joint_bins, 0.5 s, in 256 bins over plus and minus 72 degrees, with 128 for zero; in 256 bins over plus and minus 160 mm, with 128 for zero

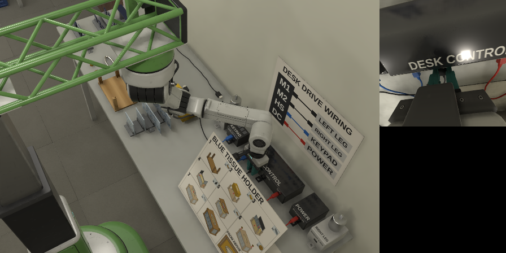R joints -54 35 99 96 -35 -90 -46, 677 -123 40, 0 0 -100, -1 -100 0, 19. Torso joints 601. Base. Camera 39 -708 1370, 31 53 -79, 86 -51 0

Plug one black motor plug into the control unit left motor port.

131 128 124 125 127 129 130 0 128 128 128 128
